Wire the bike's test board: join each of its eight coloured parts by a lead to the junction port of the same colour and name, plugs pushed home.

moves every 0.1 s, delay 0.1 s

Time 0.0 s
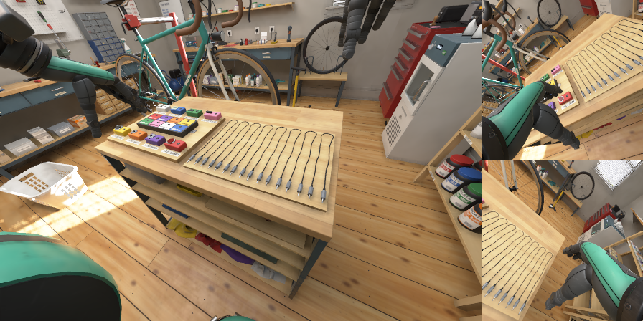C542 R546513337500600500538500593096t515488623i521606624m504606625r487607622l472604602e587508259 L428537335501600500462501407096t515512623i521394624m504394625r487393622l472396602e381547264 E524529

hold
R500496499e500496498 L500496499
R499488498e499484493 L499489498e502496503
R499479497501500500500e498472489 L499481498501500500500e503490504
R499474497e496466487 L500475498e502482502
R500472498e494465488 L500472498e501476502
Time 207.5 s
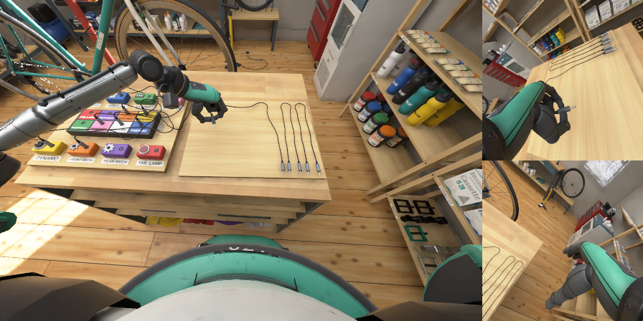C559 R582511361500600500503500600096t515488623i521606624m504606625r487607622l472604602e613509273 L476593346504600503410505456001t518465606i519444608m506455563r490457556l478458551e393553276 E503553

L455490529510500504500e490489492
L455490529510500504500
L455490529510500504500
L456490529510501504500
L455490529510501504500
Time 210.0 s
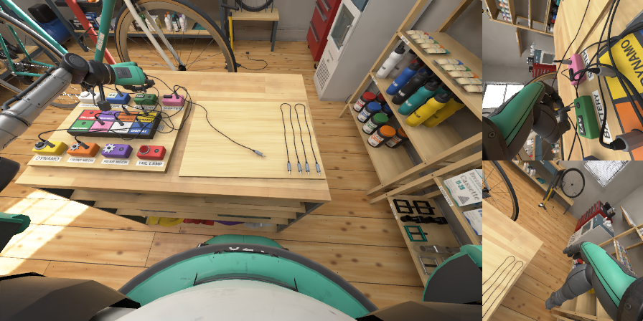C559 R582511361500600500503500600096t515488623i521606624m504606625r487607622l472604602e613510273 L404599393481577560408508461001t519465606i519444608m506455563r490457556l478458551e393555275 E503553

L502507505t500495497
L502506505
L501503502
L500501498
L500499495498500500500i501504498
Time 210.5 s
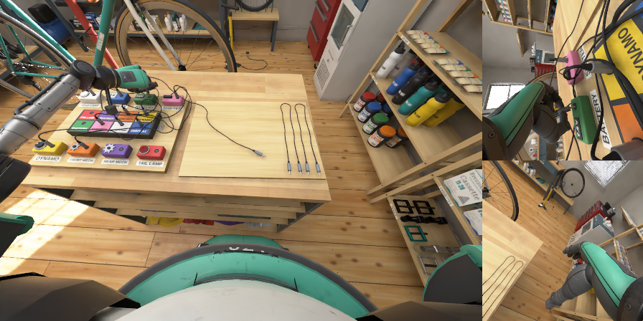C559 R582511361500600500503500600096t515488623i521606624m504606625r487607622l472604602e613510273 L404602395481575563408508462001t518465606i519444608m506455563r490457556l478458551e395558276 E503553

L501499494496500499500
L502499494496500499500t501493497i501505497
L502499493496500499500i501507497
L502500493496500498500t501492496i501509495
L502500495497500498500t501490496i502510495
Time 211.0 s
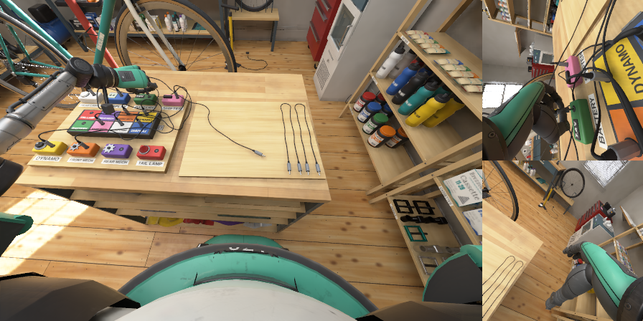C559 R582511361500600500503500600096t515488623i521606624m504606625r487607622l472604602e613510273 L405602392482580558408508461001t518465606i519443608m506455563r490457556l478458551e394556274 E503553

L502501496498500499500t501489495i502511494
L501502497i502512493
L500503498499500500500t502489494
hold
hold
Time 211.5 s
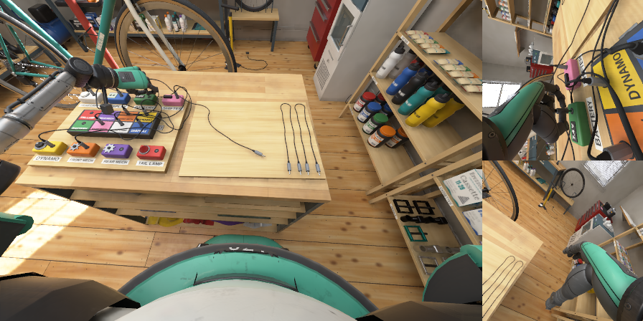C559 R582511361500600500503500600096t515488623i521606624m504606625r487607622l472604602e613510273 L406602391483581556408508461000t516465606i524445609m506455563r490457556l478458551e393556274 E503553

hold
hold
hold
L498501500t504482490i498516489m500500501r500500501
Lt505475483i499522482
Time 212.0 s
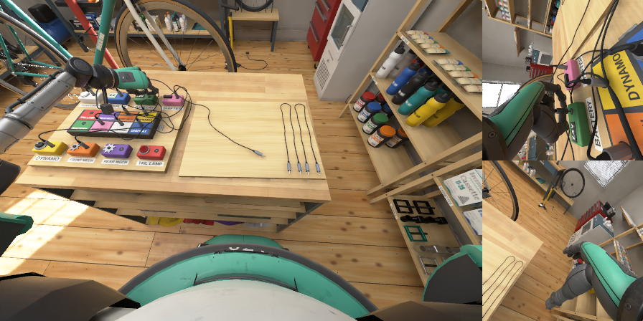C559 R582511361500600500503500600096t515488623i521606624m504606625r487607622l472604602e613510273 L406602391483581556408508461000t516464606i524445609m506455563r490457556l478458551e393556274 E503553

L497501500t506474482i501524480
L498501500t505479485i504520484m500500499r500500499
L499501499
L500501499t506478485
Lt506477483i505521482
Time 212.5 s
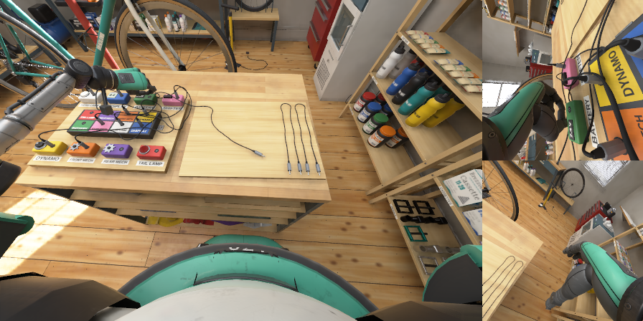C559 R583511361500600500503500600096t515488623i521606624m504606625r487607622l472604602e614509273 L405603390483582555408508461000t516459605i520450607m506455563r490457556l478458551e393557274 E503553

Lt506476483
hold
L500498500t505480485i504518484m500500501r500500501
L500495500t504492493i502506493m500501505r500500503l500500502
L500488500t502507500i499490499m500501510r500502508l501503505
L500480499t502515502i499484501m500500507r500501506l501503507
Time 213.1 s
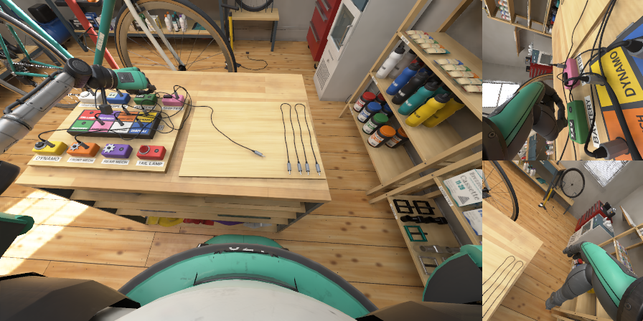C559 R582511361500600500503500600096t515488623i521606624m504606625r487607622l472604602e614509273 L405602390483582555408508461000t516458605i519449607m506456566r490458558l478458552e393556274 E503553

L499471500t501515503m500500503r500501503
L500462500t500509501m500500502r500500502l500500504
L504456498499502500500i499498500m500500503r500500502l500500502
L509454495498505501500
L516455491496510502500t500499500r500500502
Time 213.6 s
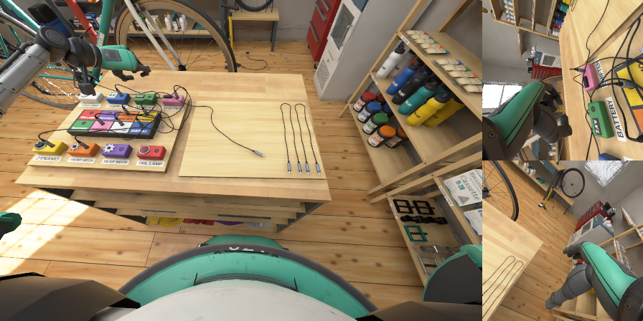C559 R582511361500600500503500600096t515488623i521606624m504606625r487607622l472604602e614509273 L406583389484582555407507463012t517472606i518434608m506456573r490459564l479461560e391551273 E503553

L522456487494514502500i500501500r500501501
L526457485493516502500r500501501e506482514
L527459485493516502500e508482514
L523466487494513502500t500499500i500501500e508484513
L516476491496509501500
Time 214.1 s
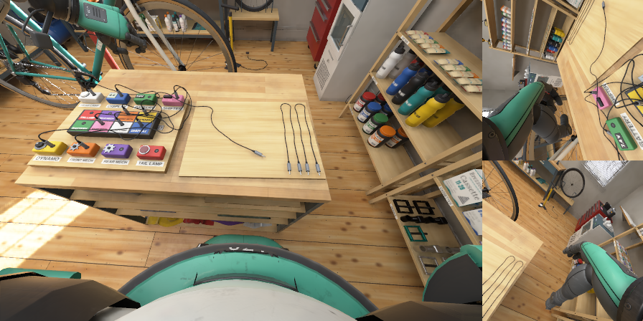C559 R582511361500600500503500600096t515488623i521606624m504606625r487607622l472604602e613509273 L418562383494586550401501485011t517472606i518435608m506456574r490460566l479461560e392542279 E503553

L509487495497506500500
hold
hold
hold
L500499500
B500502500
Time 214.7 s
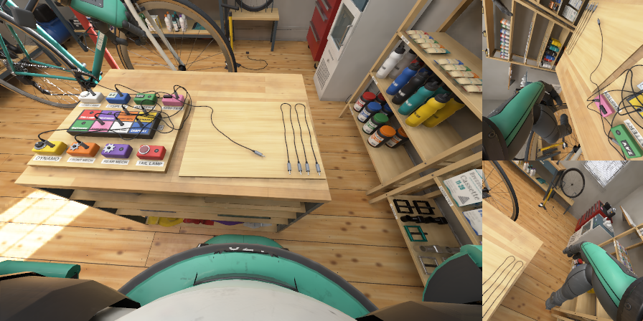C559 R582511361500600500503500600096t515488623i521606624m504606625r487607622l472604602e614509273 L423556380498588547400500495010t517471606i518435608m506456574r490460566l479461560e394539282 E503553

B500510500
B500521500
B500531500
B500540500
B500547500
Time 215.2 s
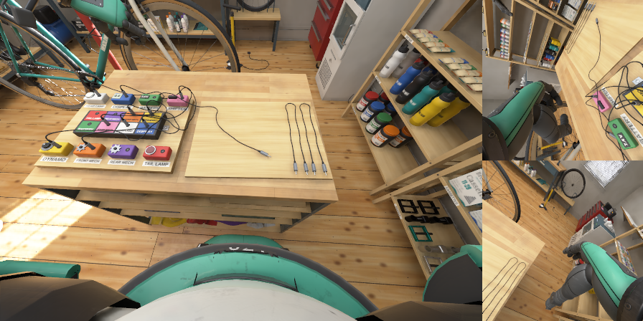C559 R583511361499600500503500600096t515488623i521606624m504606625r487607622l472604602e612510273 L423555380497588547400500495010t517471606i518435608m506456574r490460566l479461560e393539282 E503553

B500552499
B500555499
B500556499
B500555500
B500552500
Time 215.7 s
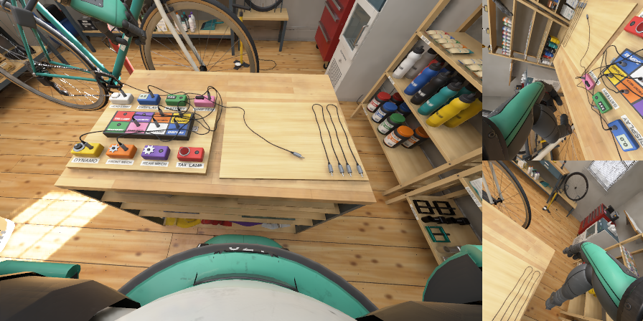C559 R582511361500600500503500600096t515488623i521606624m504606625r487607622l472604602e613509273 L423556380498588547400500495010t517471606i518435608m506456574r490460566l479461560e394539282 E503553

B500547500
B500539500
B500530500
B500521500
B500510500
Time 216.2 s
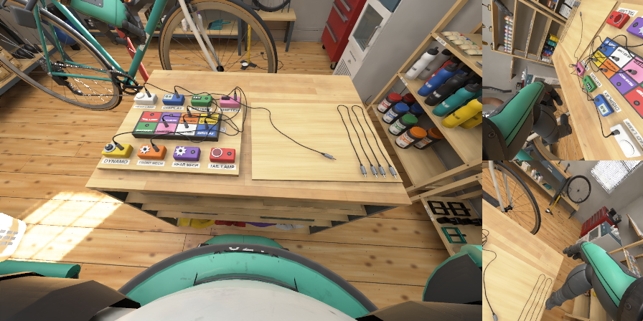C559 R582511361500600500503500600096t515488623i521606624m504606625r487607622l472604602e615509273 L423556380498588547400501495010t517471606i518435608m506456574r490460566l479461560e396539282 E503553

hold
hold
hold
hold
hold
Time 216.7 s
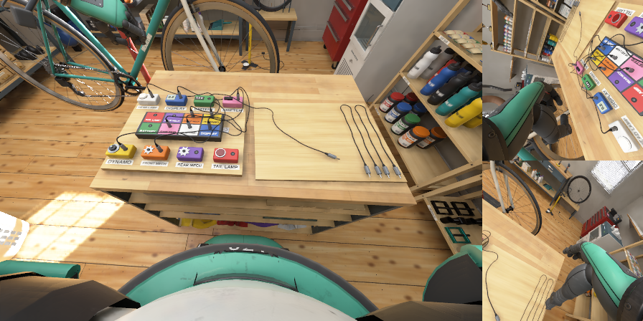C559 R583511361500600500503500600096t515488623i521606624m504606625r487607622l472604602e613509273 L423555380498588547400500495010t517471606i518435608m506456574r490460566l479461560e394539282 E503553

R498500500 L499501500
R501506501e500508503 L501506500e502511503
R502514501e500519506 L501513500e504524505
R501522502499500500500e501526507 L501522501499500500500e504532506
R500526502e503528506 L500526502e503534506
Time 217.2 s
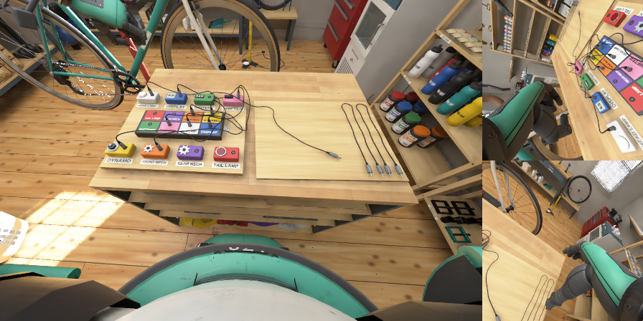C560 R583512360500600500503500600096t515488623i521606624m504606625r487607622l472604602e614511274 L423557380498588547400500495010t517471606i518435608m506456574r490460566l479461560e395542282 E503553

R499523501e503528506 L499524501e501532505
R500520500e502526506 L500521500e500530504
R500518499e501524506 L501518499e500527505
R500518500e502524506 L501518500e500526505
R500517500e501523507 L500517500e499525505
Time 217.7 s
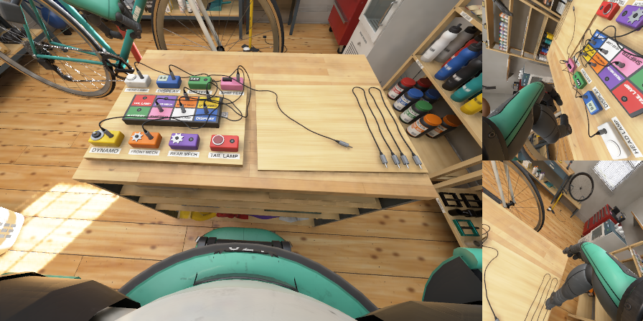C563 R582512356500600500503500600096t515488623i521606624m504606625r487607622l472604602e615514271 L423557375498589546400500495010t517471606i518435608m506456574r490460566l479461560e396546279 E503553

R500518500e501524507 L500518500e499527505
R500519500e502525507 L499519500e499528505
R500519499e502525507 L500519500e499528505
R500518499e502525507 L500518499e500528506
R500516499e501524508 L500516499e500528506
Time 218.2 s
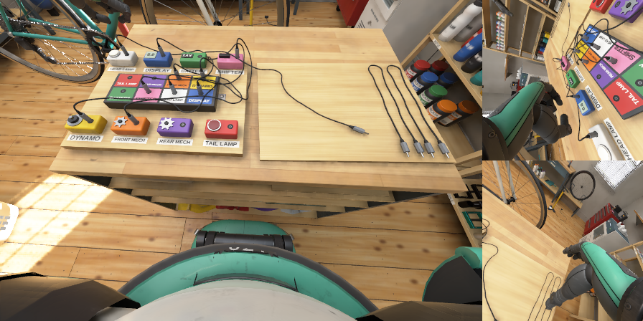C566 R582510350500600500503500600096t515488623i521606624m504606625r487607622l472604602e616514269 L422555369498589546400500495010t517471606i518435608m506456574r490460566l479461560e395548276 E503553

R500513498e500524509 L500513499e500527507
R500509497e499522510 L500508499e500525508
R500502497501500500500e499512507 L501501499501500500500e502516506
L500498499
R499497497
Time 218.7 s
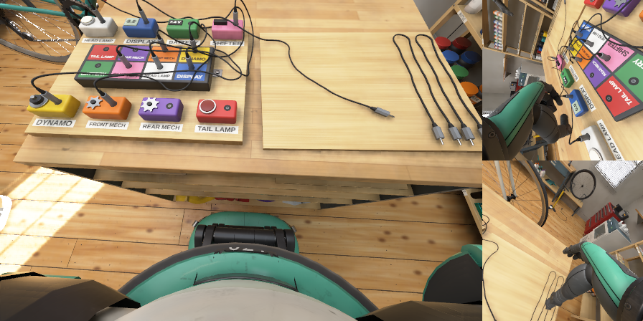C570 R582503343500600500503500600096t515488623i521606624m504606625r487607622l472604602e616512267 L422547362498589546400500495010t517471606i518435608m506456574r490460566l479461560e395548273 E503553

R500501498 L500501498
R500502501
hold
L505502503499501500500
L511501505498502500500
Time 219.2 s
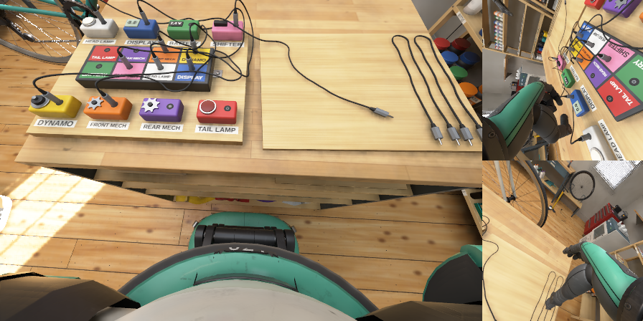C570 R582503343500600501503499600096t515488623i521606624m504606625r487607622l472604602e616512267 L422547363498588547400500495010t517471606i518435608m506456574r490460566l479461560e395548273 E503553

L522501511497504500500
L532501517496505501500
L539502521495506501500
L541502521495507500500
L539503520495506500500
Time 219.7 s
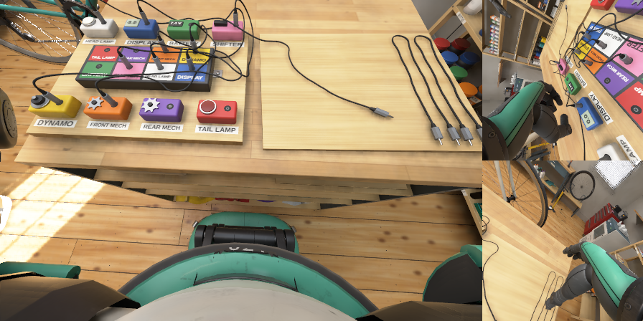C570 R582503343500600501503499600096t515488623i521606624m504606625r487607622l472604602e616512267 L436548370501591541400500503010t517471606i518435608m506456574r490460566l479461560e405545284 E503553

L537504519495506501500
L531507516497504501500
L524510513499502500500
L518513510
L515513509
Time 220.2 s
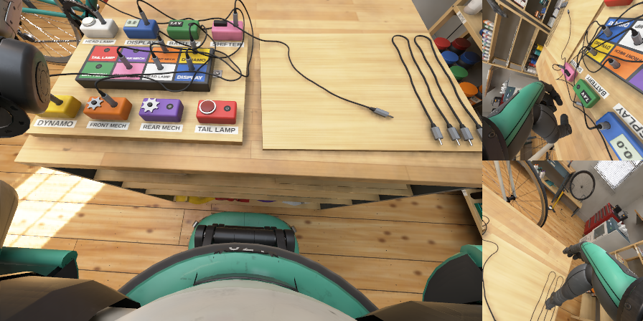C570 R582503343500600501503499600096t515488623i521606624m504606625r487607622l472604602e616512267 L454552379504594533401500512010t517471606i518435608m506456574r490460566l479461560e421538295 E503553

L511511507
L507507504
L503503501
L501501500
hold
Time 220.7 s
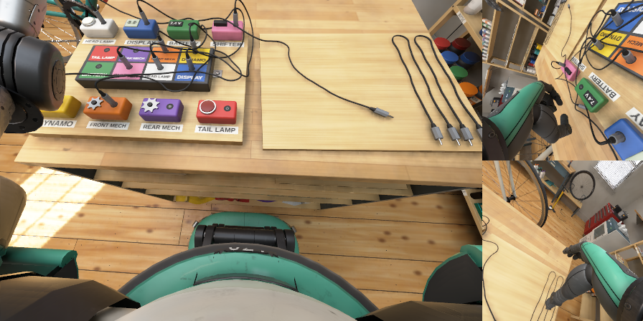C570 R582503343500600501503499600096t515488623i521606624m504606625r487607622l472604602e616512267 L459557383504594533401500512010t517471606i518435608m506456574r490460566l479461560e425539296 E503553

hold
hold
L503505499500502500500t500502500i500498500
L507511499499504500500
L511515499498505501500t500502500
L512516499498506501500
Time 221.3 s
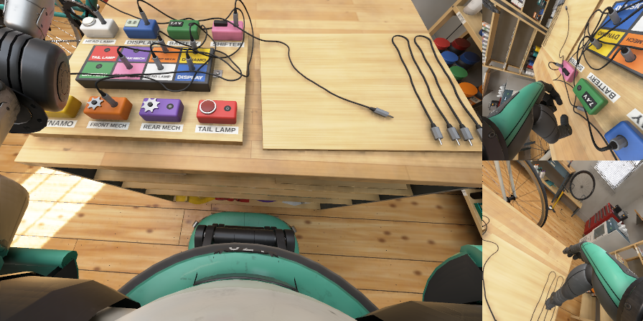C570 R582503343500600501503499600096t515488623i521606624m504606625r487607622l472604602e616512267 L461560383505594532401500516013t517472606i518433608m506456574r490460566l479461560e426539296 E503553

L512517498498506500500
L510517498499505500500
L506516499499503500500
L502514500
L499512500
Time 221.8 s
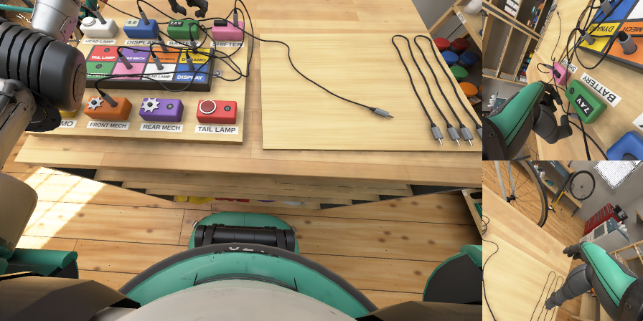C570 R582503343500600501503499600096t515488623i521606624m504606625r487607622l472604602e616512267 L466569382508595529403500524013t517473606i518433608m506456574r490460566l479461560e431540298 E503553

L498510500
L497508501
L496507502
L495507502
L495506501
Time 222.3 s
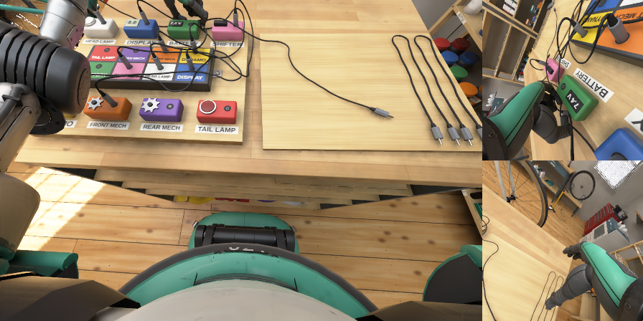C570 R582503343500600501503499600096t515488623i521606624m504606625r487607622l472604602e616512267 L465574383508595529403500524013t517473606i518433608m506456574r490460566l479461560e431542297 E503553

L496507501
L497508501
L497507502
L495507502
L494506503
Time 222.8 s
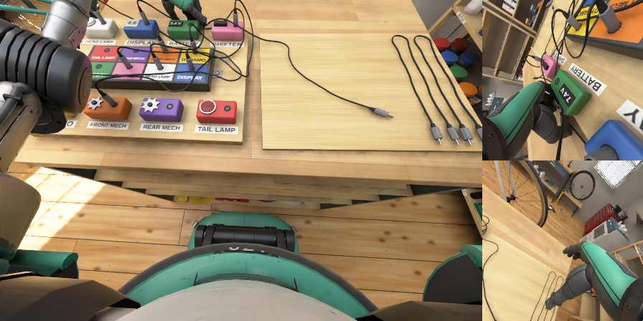C570 R582503343500600501503499600096t515488623i521606624m504606625r487607622l472604602e616513267 L463578384508595529403501524014t517473606i517433608m506456574r490460566l479461560e432542298 E503553

L494504503
L495503502i500501500
L497504501
hold
hold
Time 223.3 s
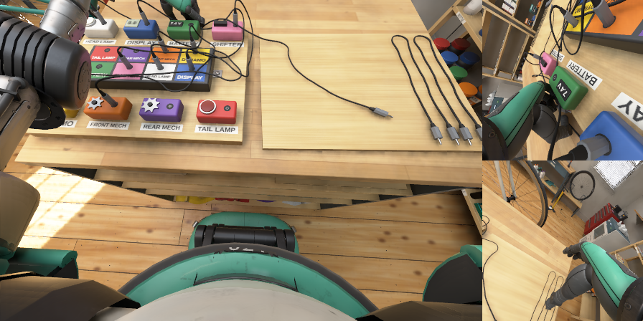C570 R582503343500600501503499600096t515488623i521606624m504606625r487607622l472604602e616513267 L462579385508595529403501524014t517473606i517433607m506456574r490460566l479461560e433540298 E503553

L497503500504505500500
L497503500507509499500
L497505499506508498500
L496507498504505499500
L495507497
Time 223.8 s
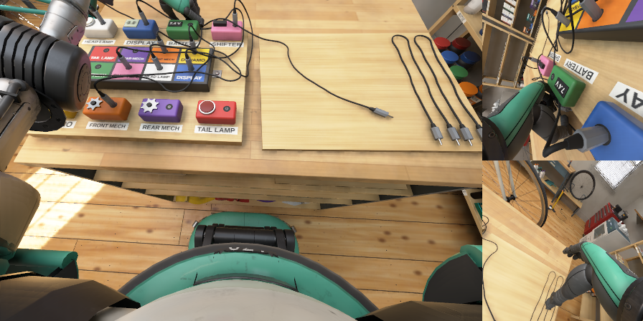C570 R582503343500600500503500600096t515488623i521606624m504606625r487607622l472604602e615513267 L462578385513593535405501532013t517473606i517433607m506456574r490460566l479461560e432540298 E503553

L495508497
hold
Li500501501
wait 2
L495506497
L496504497
L496503497
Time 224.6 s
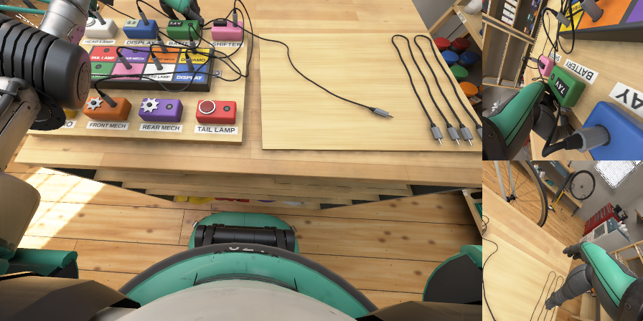C570 R582503343500600500503500600096t515488623i521606624m504606625r487607622l472604602e615513267 L462578385513593534405502532013t517473606i517433608m506456574r490460566l479461560e432540298 E503553

L496502497
L496503497503503500500
L496504497
L496505497i500501500
L496506497
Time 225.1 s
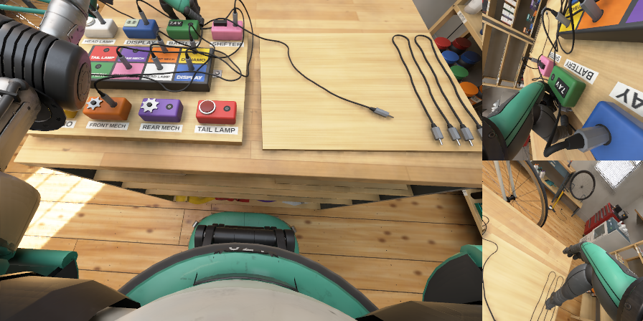C570 R582503343500600500503500600096t515488623i521606624m504606625r487607622l472604602e615512267 L462578385513593534405501532013t517473606i517433608m506456574r490460566l479461560e432540298 E503553

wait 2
Lt500499500i500502500
Lt500495500i501505500
hold
Li501505500
Lt500498500i501505500
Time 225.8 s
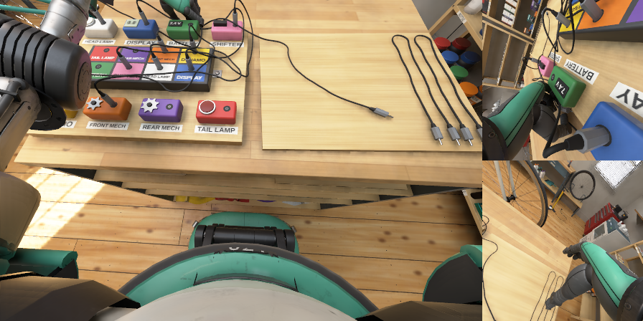C570 R582503343500600500503500600096t515488623i521606624m504606625r487607622l472604602e615512267 L462578385513593534405502532009t517469606i518436608m506456574r490460566l479461560e433540298 E503553

Li501505500
Lt500498500i501505500
Lt500501500i500502499
Lt501498499i501504498m500500499r500500499l500500499
Lt501496498i501507497m500500497r500500497l501500497
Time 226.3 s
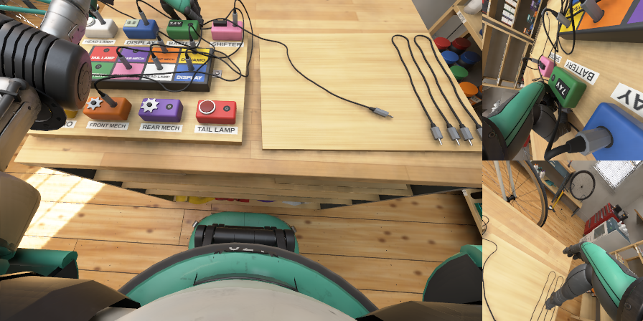C570 R582503343500600500503500600096t515488623i521606624m504606625r487607622l472604602e615513267 L462578385513593534405501532005t517468607i518438608m506456574r490460566l479461560e433540298 E503553

Lt501494497
Lm500500497r500500497l501499497
Li501506498m500500497r500500497l501500497
Lm500500497l500500498
Lt500496499m500500497r500500497l500500498
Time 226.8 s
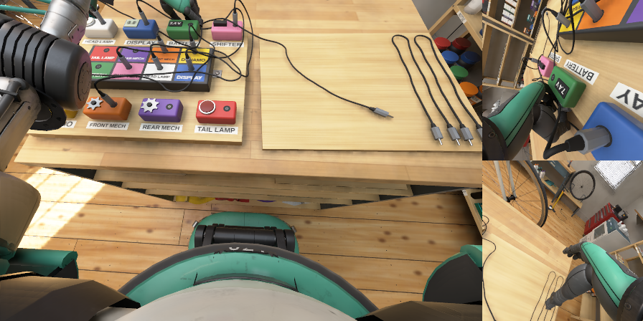C570 R582503343500600500503500600096t515488623i521606624m504606625r487607622l472604602e615512267 L462578385513593534405501532002t518465605i518441607m506456570r490460562l479461556e433540298 E503553

Lt500495499i501507497m500500497l500500498
L496505498t501494498i502508496m500500497r500499497l500499498
L497503499502502501500m500500497l500499498
L497501501502501501500
L498498502502500500500t501494497m500499498r499499498l500499499
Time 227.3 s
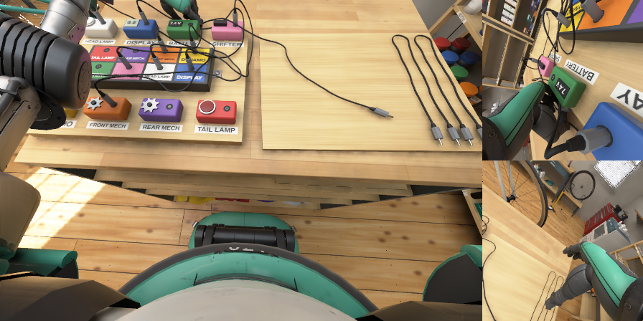C570 R582503343500600500503500600096t515488623i521606624m504606625r487607622l472604602e616512267 L462578385512593534405501532001t517465605i518441608m507456565r490459558l479460553e433539298 E503553

L499494501502499500500i501508496l500499499
L500491501502498500500
L500489501502497500500t500496499i500506498r500498499l500499499
L501487500501497500500t500498500i501503499
L501485499502496499500i501504498m500500501r500499501l500500501
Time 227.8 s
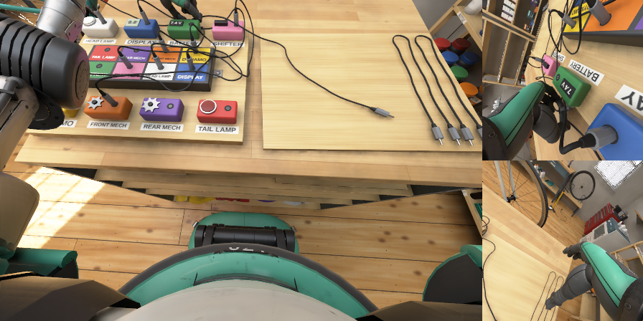C570 R582503343500600501503499600096t515488623i521606624m504606625r487607622l472604602e616512267 L462575386511593535404500529001t518465605i518442608m507455563r490458556l478459551e432540298 E503553

L501482497503495499500t500497499i501504498
L502479495504494499500m500500502e481511493
L503477493505493499500
L504479492505493499500t500496498r500501501
L504481492504494498500
